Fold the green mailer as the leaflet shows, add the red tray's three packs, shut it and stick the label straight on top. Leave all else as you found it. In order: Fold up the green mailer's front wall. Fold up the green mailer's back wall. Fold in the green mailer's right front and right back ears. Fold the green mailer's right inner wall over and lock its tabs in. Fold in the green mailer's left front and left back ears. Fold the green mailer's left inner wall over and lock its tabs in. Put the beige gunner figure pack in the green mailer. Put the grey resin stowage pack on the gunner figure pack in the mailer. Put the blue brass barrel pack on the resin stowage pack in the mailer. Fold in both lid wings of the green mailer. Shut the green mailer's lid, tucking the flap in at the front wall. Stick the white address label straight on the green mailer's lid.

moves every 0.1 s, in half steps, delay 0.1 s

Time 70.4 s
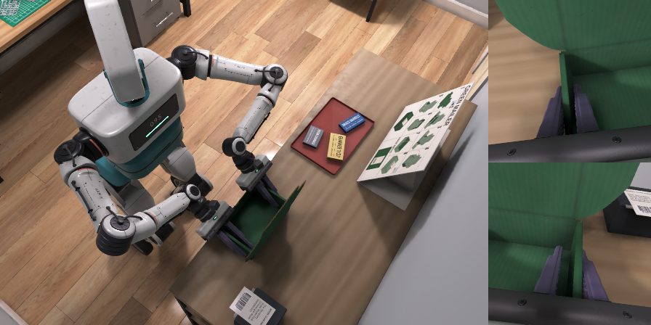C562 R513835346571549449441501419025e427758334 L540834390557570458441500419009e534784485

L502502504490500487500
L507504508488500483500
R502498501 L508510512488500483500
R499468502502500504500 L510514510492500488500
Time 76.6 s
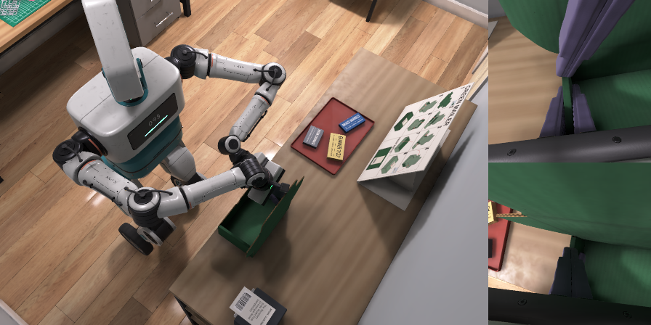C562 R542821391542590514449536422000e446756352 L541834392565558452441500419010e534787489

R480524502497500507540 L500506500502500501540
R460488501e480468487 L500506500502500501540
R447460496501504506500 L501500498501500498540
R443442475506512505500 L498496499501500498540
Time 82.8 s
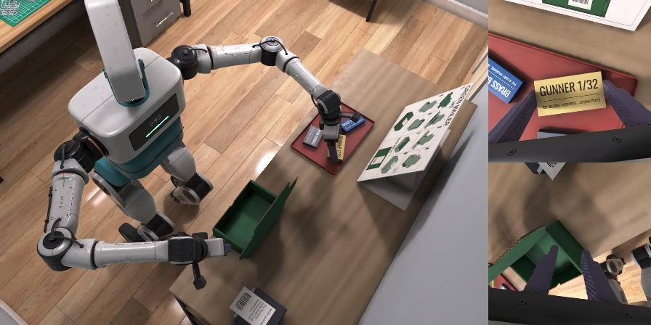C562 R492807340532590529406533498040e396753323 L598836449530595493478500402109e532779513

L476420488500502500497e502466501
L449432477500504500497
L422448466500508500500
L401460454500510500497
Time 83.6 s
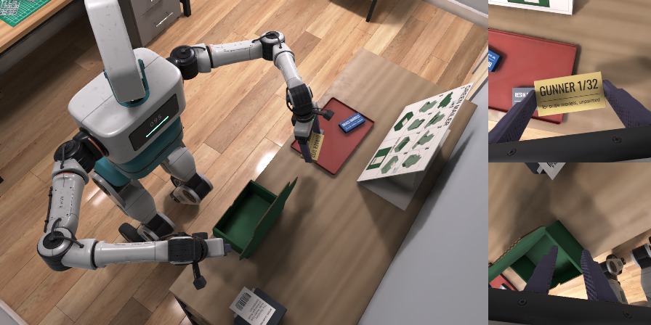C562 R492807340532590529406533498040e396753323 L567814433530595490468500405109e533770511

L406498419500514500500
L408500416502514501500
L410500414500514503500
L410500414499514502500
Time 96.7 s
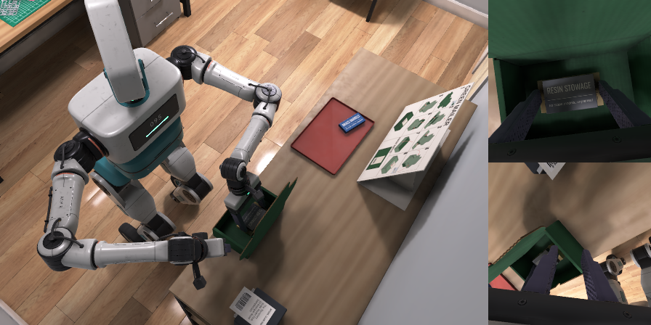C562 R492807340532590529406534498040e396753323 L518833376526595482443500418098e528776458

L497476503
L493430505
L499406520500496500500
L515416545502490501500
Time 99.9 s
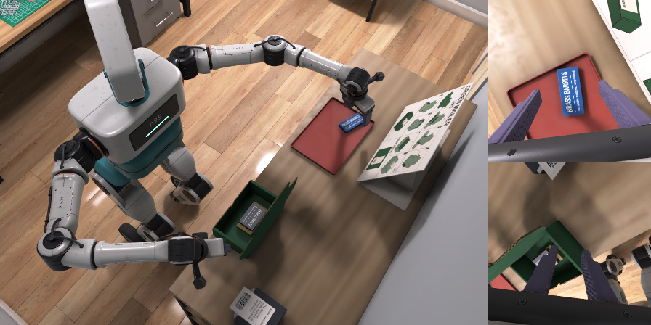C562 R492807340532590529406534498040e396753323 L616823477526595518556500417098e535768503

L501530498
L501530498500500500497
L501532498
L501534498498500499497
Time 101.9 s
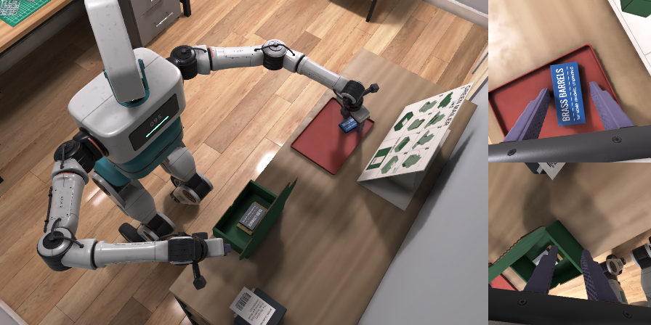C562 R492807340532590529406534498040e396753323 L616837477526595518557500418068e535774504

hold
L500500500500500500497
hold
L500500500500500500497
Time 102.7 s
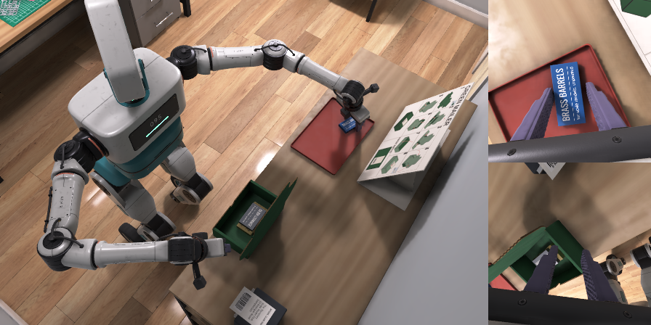C562 R492807340532590529406534498040e396753323 L616837477526595518557500418056e535774504

hold
L500500500500500500497
hold
L500500500500500500497
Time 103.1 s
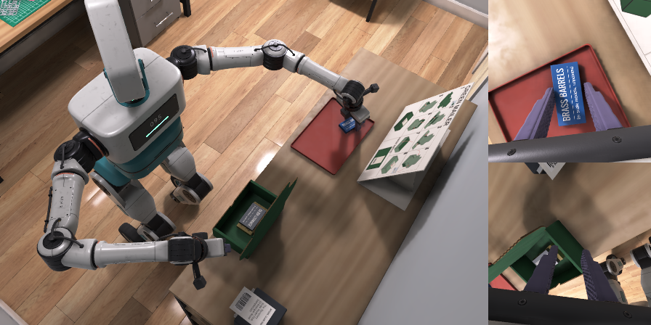C562 R492807340532590529406533498040e396753323 L616837477526595518557500418050e535774504

hold
L500500500500500500497
hold
L500498500500500500497
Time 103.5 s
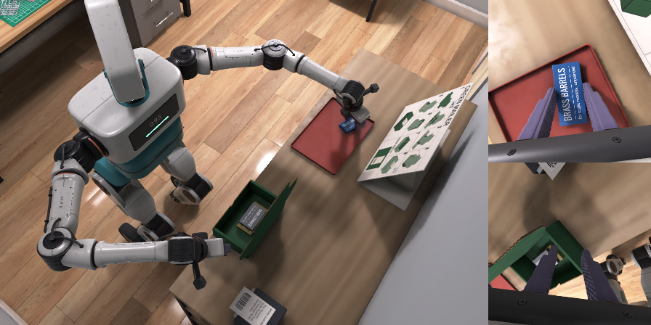C562 R492807340532590529406533498040e396753323 L616837477526595518557500418045e535774504

hold
L500490500500500500497
L500456500500500500497
L495422496500502500497
L476420476500510500500
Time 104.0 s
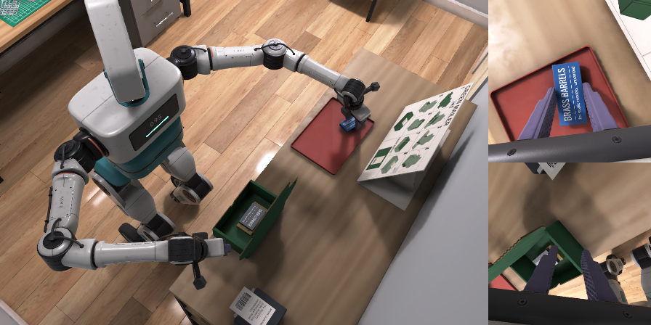C562 R492807340531590529406533498040e396753323 L616833477526595518556500417044e535772504

L455436451500516500497
L434452429500524500500e494478523
L417464415502530501500
L409472412502530501500
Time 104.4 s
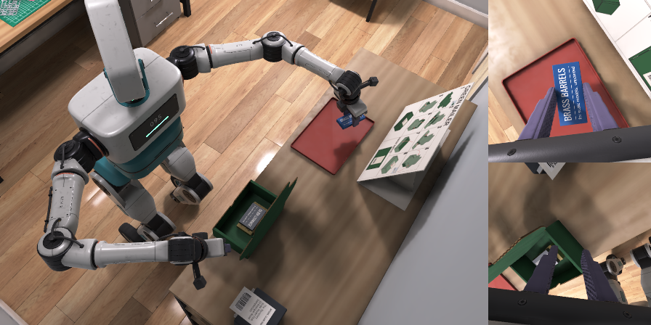C562 R492807340531590529406533498040e396753323 L607819467529595514546499411044e534766508

L408478410499530502500
L405486411499532502500
L401492413500532503500
L400496414500532503500
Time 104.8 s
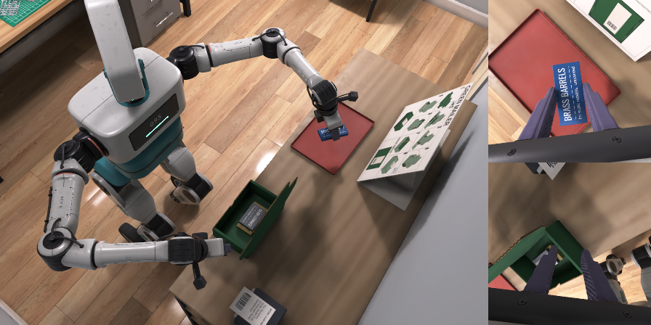C562 R492807340531590529406533498040e396753323 L587813448532595508524500403044e533765509

L397500417499532502500
L396502416499532502500
L397502417500532503500e505490455
L397502417500532503500
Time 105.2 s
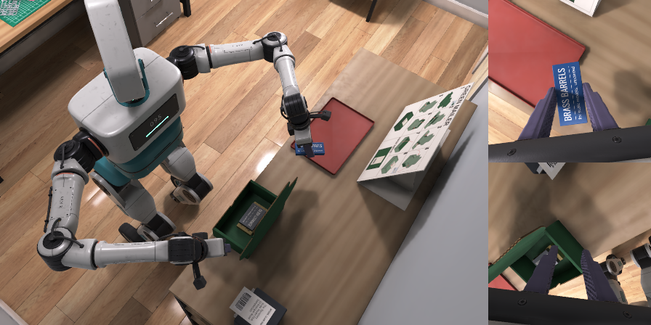C562 R492807340531590529406533498040e396753323 L564813430532595500500500400044e534764503

L400500417499530502500
L404500415499530502500
L411502413499530502500
L423502410499530502500
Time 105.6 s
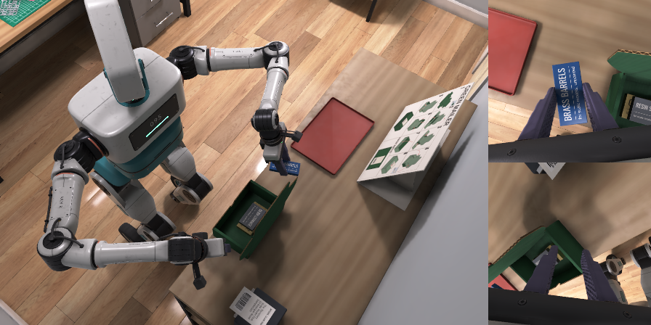C562 R492807340531590529406533498040e396753323 L542813411531595493476500403044e535762489

L433504408500528500500
L441504404500528500500
L448506405499528502500
L453512411499526502500
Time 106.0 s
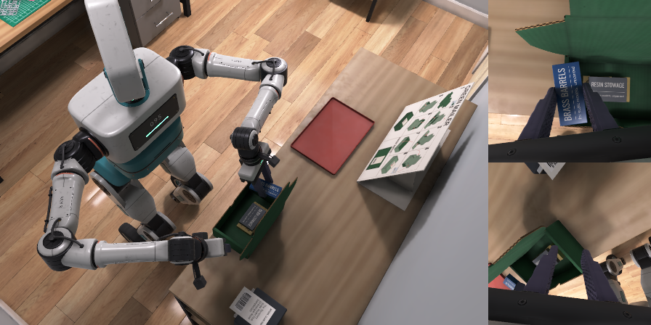C562 R492807340532590529406533498040e396752323 L525814388528595486453501412044e530761466

L461524425498520499500
L477554456498512499500
L493576487
L502566501
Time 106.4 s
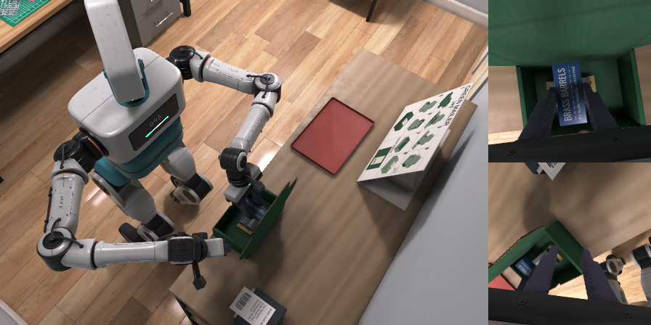C562 R492807340532590529406534498040e396752323 L518820375526595483443501418044e527764457

L502538501
L500516500
hold
hold
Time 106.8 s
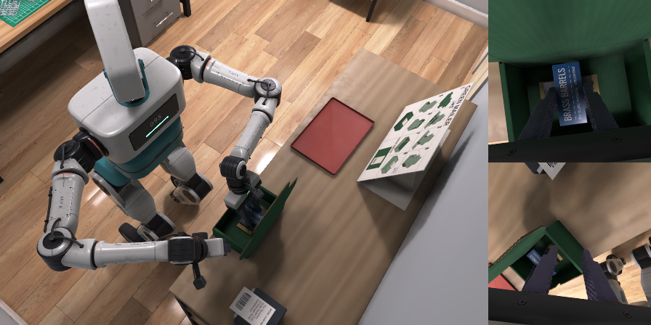C562 R492807340532590529406534498040e396753323 L518830375526595482443500418044e527769458

hold
L500498500500500500514
hold
L500500500
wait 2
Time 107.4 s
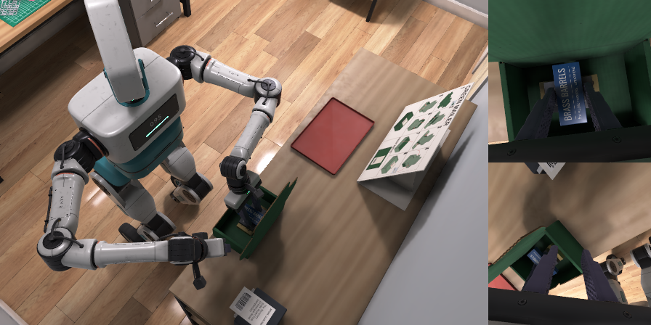C562 R492807340532590529406533498040e396753323 L518830375526595482443500418058e528769458

hold
R496500499 L499490502
R482498493502498501500 L496452505
R472498490 L496418512500494503500
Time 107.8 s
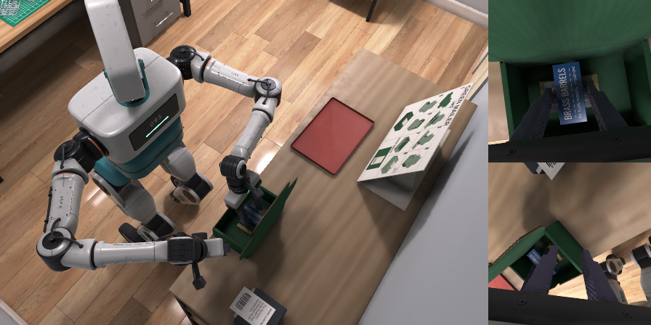C562 R491807340531590529406533498040e395753322 L518826376526595482443500418058e527767458

R479498494 L507418526498480509500
L524434540497464513500
L540446550496454517500
L544452554495448519500
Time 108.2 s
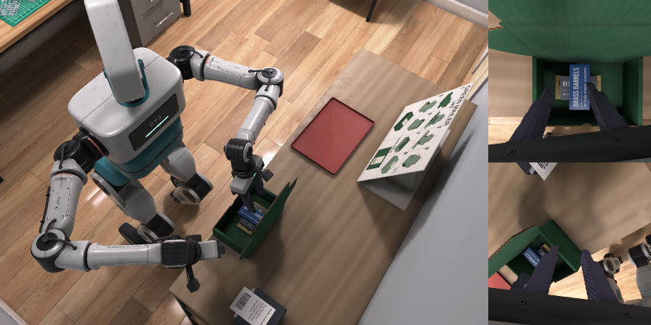C562 R488807339531590530406533497040e392753322 L521811382522596485460495409058e529761462

L546454555494444521500
L546454555494444521500
L546454555497446520500e507472552
L544454556497446520500e504466552
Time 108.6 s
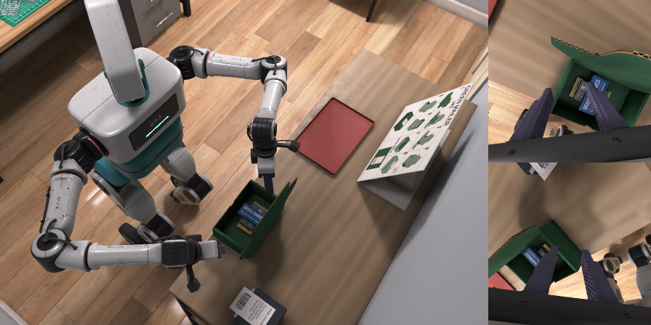C562 R488807339531590530406533497040e392753322 L531801394512598487502487401058e532759472

L544452554495446519500e502474548
L544454554495446519500e502480542
L545454552494444521500e498472547
L542458547495450519500e496474540
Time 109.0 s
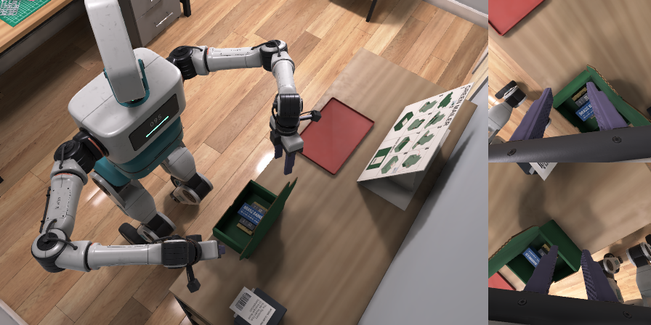C562 R488807339531590530406533497040e392753322 L542789408501599486549487414058e532751486

L523474529497472510500
L507492508500492503500
hold
hold
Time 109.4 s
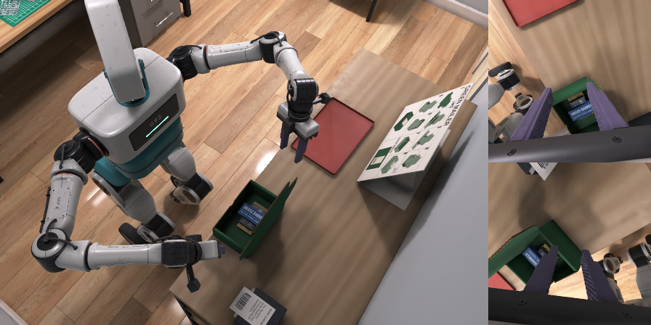C562 R488807339531590530406533497040e392753322 L546786411498599485560489421058e532749489

hold
hold
L500502500
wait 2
R501500498502502501500 L501500493501496498482
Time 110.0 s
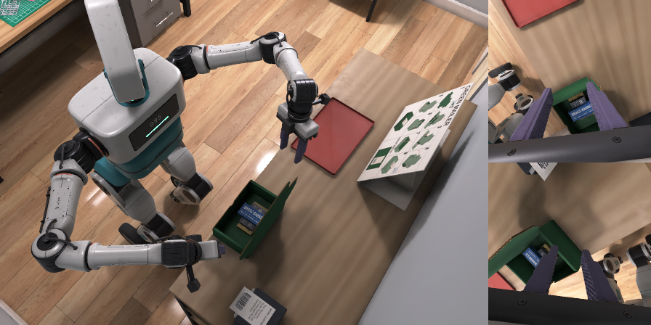C562 R488807339531590530406533497040e392753322 L546786411498599485560489421058e532749489

R506500487509518508500 L506502461508482499500
R513500474519534515500 L511502426516468503500
R519500467523542519500 L512506415519462502500
R524498468522542520500 L513510420518464499500
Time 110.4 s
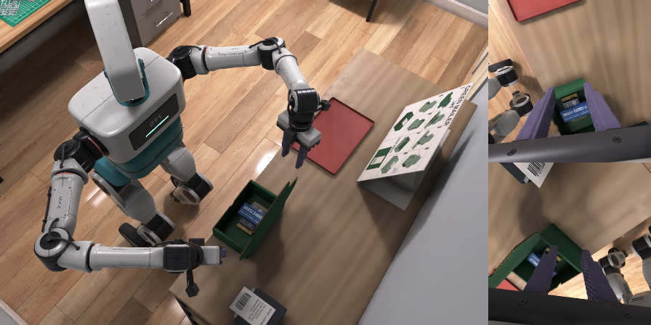C562 R489807336530590532405527512040e395753322 L547786403498600491570495429040e530747476

R537490473519542521500 L509526448511476499500
R553488473519542521500 L503550477504490498500
R557494484516536518500 L505566494
R552502499510528513500 L503568500
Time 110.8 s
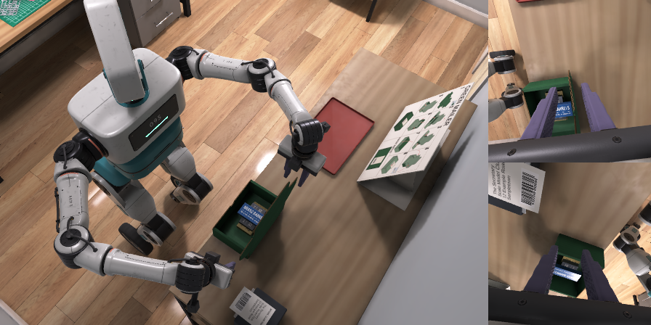C562 R497805329527588538411507545040e408753325 L548792391499600501582501442040e523747458

R543510517505516507500 L498544499
R533520532 L497516500500500500500
R520516526
L500500500
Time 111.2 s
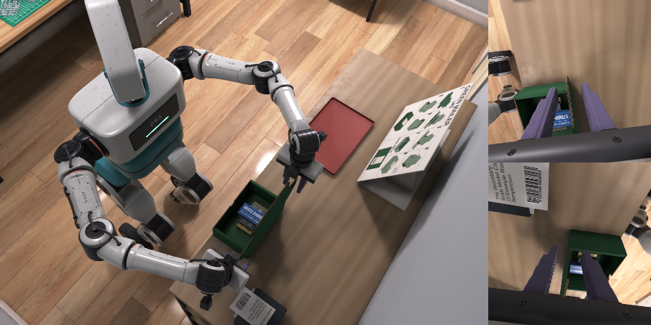C562 R507808333526588540418499557040e419755330 L548802391499600500582501442040e526752460

hold
hold
R500500500500500500460 L500500500500500500460
hold
hold
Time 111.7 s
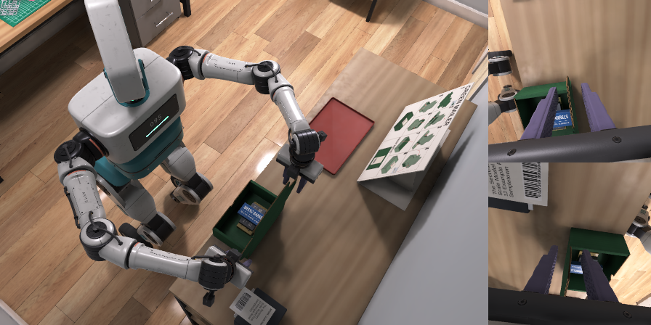C562 R508808334526588539418499557040e419755330 L548802391499600500582501442040e526752460

hold
hold
hold
R500500500500502500500 L500500500500498500500
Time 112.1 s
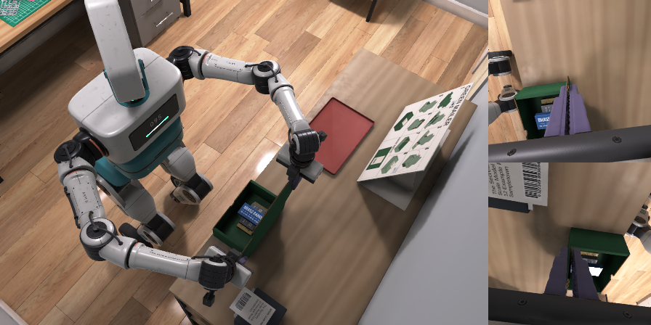C562 R508808334526588539418499557002e419755330 L548802391499600501582501442002e526752460

R496500505500516500500e469486491 L496500502500482500500
R490500510500536500500 L489500504500464500500
R486500514500546500500 L485500506500454500500
R486500517500548500500 L483500505500452500500
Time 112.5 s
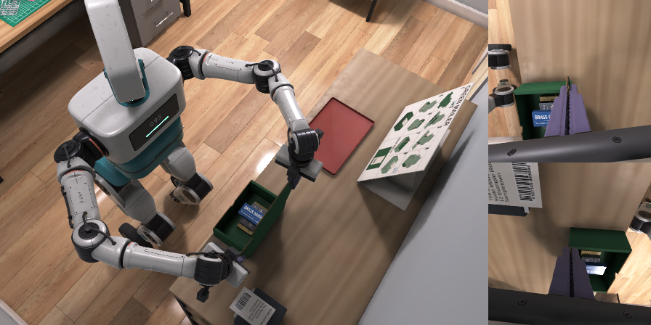C562 R507808335531588535426499568002e413752327 L547802392500600500589500454002e527752462

R488500518500548500500 L485500503502452501500
R489500520500548500500 L483498502502452501500
R492500519500548500500e471460507 L483498502502452501500
R494500521500546500500e480458512 L483500499500452500500
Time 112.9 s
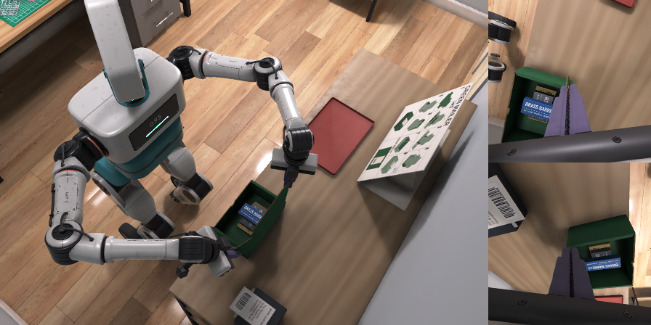C562 R504808338542588521456500590002e400747325 L544802393500600500599500489002e527752464

R495500522500546500500 L483500499500452500500
R498500522500548500500 L483500496500452500500
R498502522498548499500 L483500496498452499500
R500502523498548499500 L482500493498452499500
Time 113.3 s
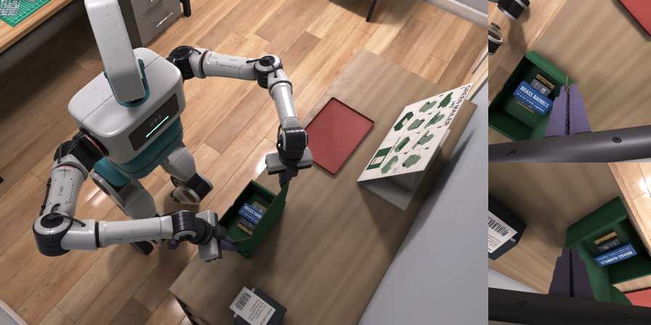C562 R503808343548588505491500600002e397738329 L540802393500600500597500525002e528751465

R501502521498546499500e523462529 L482502493497452497500
R504504521497546495500e530472527 L482502493495452496500
R504506521496546492500 L482504493492454494500
R502506522498546490500e541474533 L481504495491454492500
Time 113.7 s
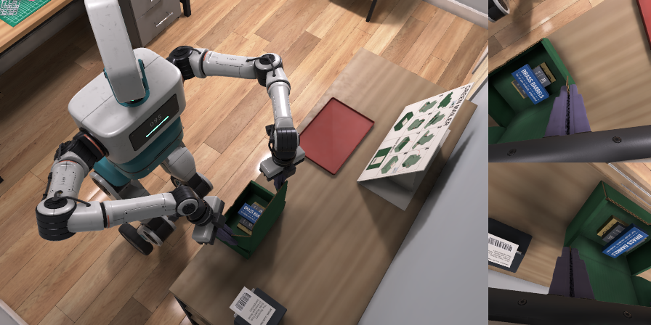C562 R503809347549586485527501596002e401729335 L537803392503600498581498559002e528750466

R501510521494542485500e544488525 L480508497486458489500
R499516520489538478500e547494525 L478512498481462482500
R496522517485528470500 L479518504476472476500
R494526513482518468500 L480522509473482470500
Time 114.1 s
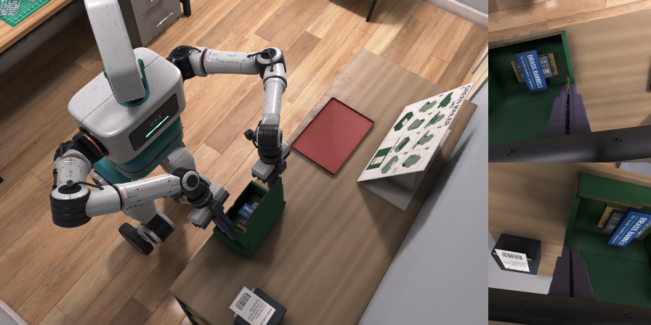C562 R503811352553575462559499581002e412725342 L532805391518598488556500583002e530749474

R492528509478510467500 L480526512472490467500
R491528508476506466500 L480526512474494466500e503494531
R495520506485504477500 L485518509482498478500
R499508502495502493500 L493508502493500492500
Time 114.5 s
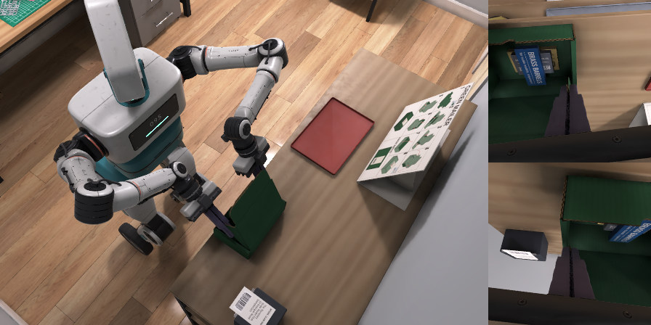C562 R501816354567553449562496578002e422730344 L528809393540587472551504586002e531748481

hold
L498500499
R500502500 L498500499500500500540
L498500499500500500540
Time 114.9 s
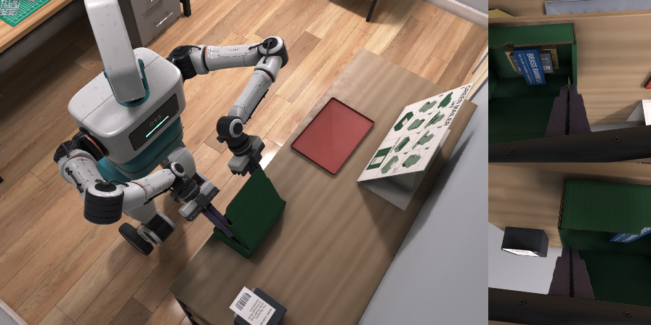C562 R501817355569550447563496578002e425732344 L527810394544585470551504586002e531748481

L498500499500500500540
L498500499500500500540
L500500500500500500527
hold
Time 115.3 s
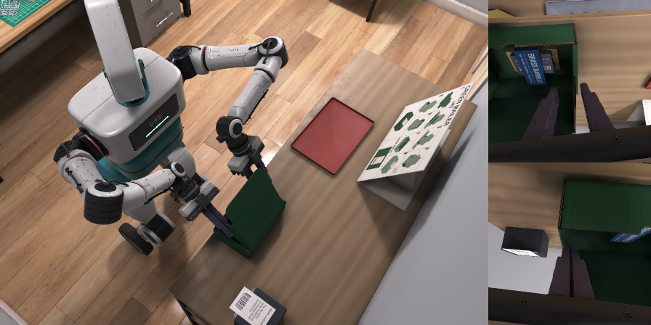C562 R501817355569550447563496578002e425732344 L527810393544585470551504586042e531748481

hold
hold
R500502500500500500500 L499498502
L491470518
L479434539
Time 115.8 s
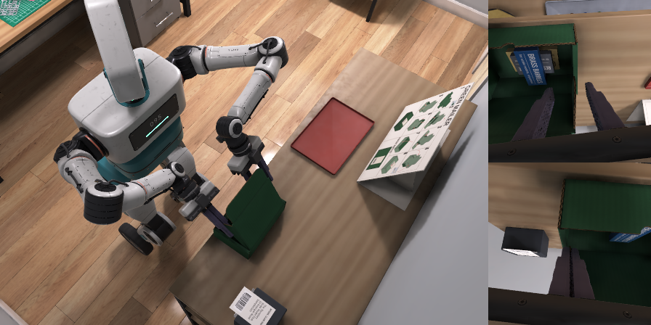C562 R501817355569550447563496578002e425732344 L527810394544585470551504586054e531748481

L474416548500502500500
L475416544503506503500
L488430524510522503500
L504444498517538504500
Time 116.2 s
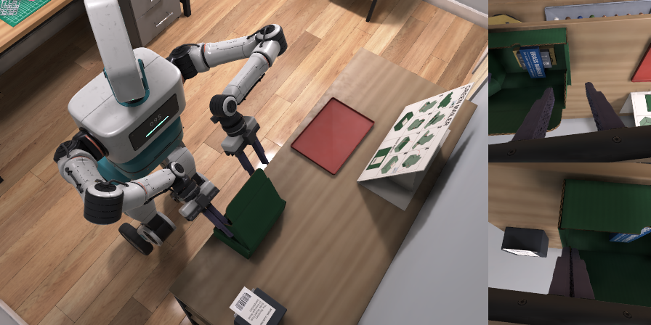C562 R501817355569550447563496578002e425732344 L522794403543585469553504585054e529741489

L515452484522548505500
L516456480522552508500
L518456481522552508500
L519454479522552505500e491486467
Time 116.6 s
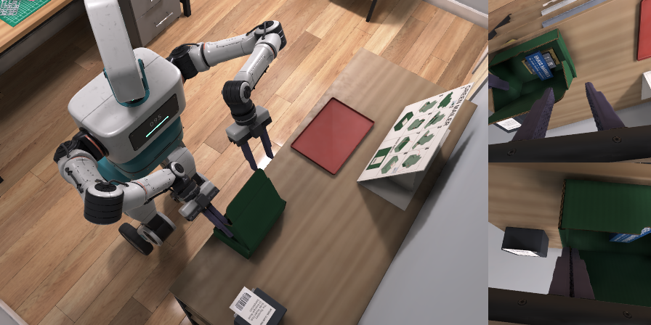C562 R501817355569550447563496578002e425732344 L524782401528591470578496563054e529740490

L518458478522554505500e488484457
L516464477520554503500
L511480468515554504500
L502496456510554503500
